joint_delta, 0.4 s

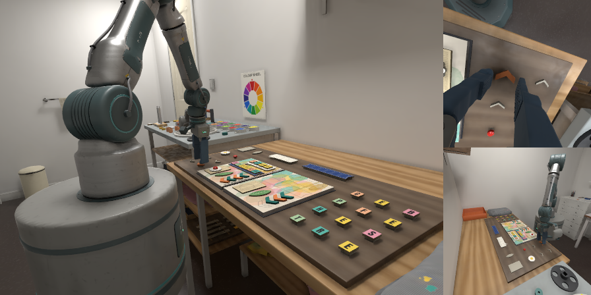R joints -56 29 124 22 21 19, 264 402 51, -5 16 -99, -29 94 17, 46. Torso joints 136. Camera 186 -606 319, 17 96 -23, 98 -19 -7

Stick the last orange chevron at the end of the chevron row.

R502500502504499494500
